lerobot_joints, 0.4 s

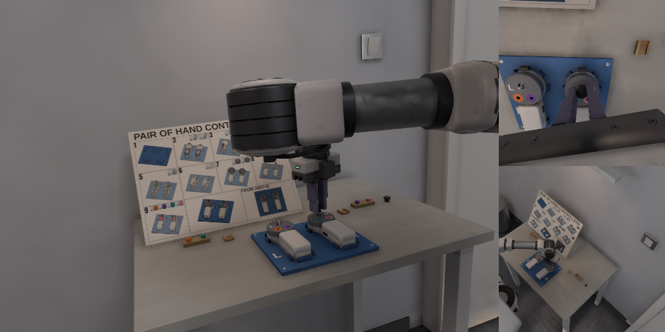R joints -78 90 95 121 93 85 -58, 635 127 65, 1 0 -100, 26 -97 0, 17. Torso joints 589. Base. Camera -54 492 361, 93 -28 -23, -31 -95 -9
{"j1.pos": -78.3, "j2.pos": 90.3, "j3.pos": 95.2, "j4.pos": 121.2, "j5.pos": 92.6, "j6.pos": 85.1, "j7.pos": -58.0, "grip.pos": 16, "t1.pos": 589.0, "forward.pos": 0.0, "left.pos": 0.0, "turn_left.pos": 0.0}

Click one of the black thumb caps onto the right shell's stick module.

{"j1.pos": -78.0, "j2.pos": 89.2, "j3.pos": 97.2, "j4.pos": 120.6, "j5.pos": 94.4, "j6.pos": 83.9, "j7.pos": -58.0, "grip.pos": 0, "t1.pos": 588.9, "forward.pos": -0.1, "left.pos": -0.1, "turn_left.pos": 0.0}
